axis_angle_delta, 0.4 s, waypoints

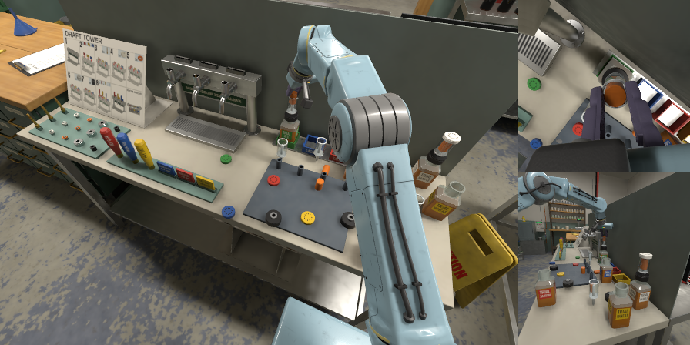R 687 409 1039, 29 33 -90, 76 -65 1, 22. Base. Camera 10 216 1472, 59 26 -77, 41 -91 0

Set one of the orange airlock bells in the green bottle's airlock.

position: 0.0 0.0 -0.1; rotation: -0.23 -0.96 0.17 0.1; gripper: 3.7
base: 0.0 0.0 0.0
